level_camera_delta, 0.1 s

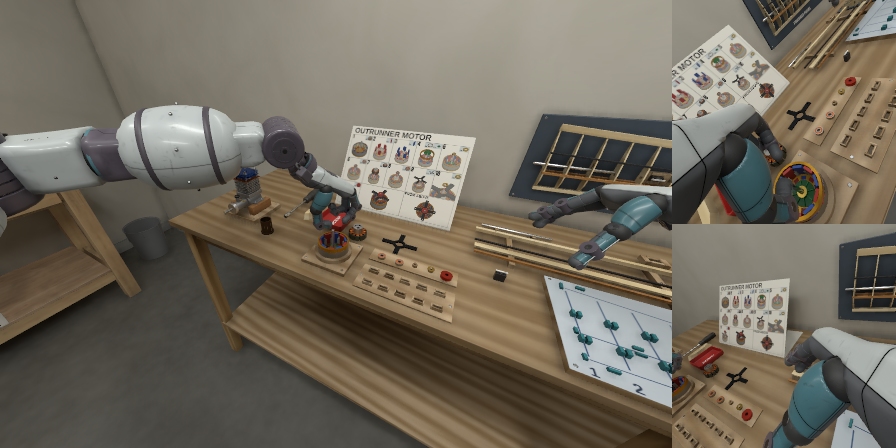R 414 259 367, -66 74 15, 24 1 97, 119, tips 21 -14 152, 30 130 154, 6 130 155. L 1 343 532, 0 100 -2, -85 -1 -53, 16, tips 24 -33 133, 26 -83 135, 9 -54 93. Base. Head 29 32. Camera 436, 0 54 84, 100 0 0

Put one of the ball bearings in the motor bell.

R501500500t500500500i500500500m500500500 L541483496501500499501t500501500i500499500m500500499 B500500500 E500500
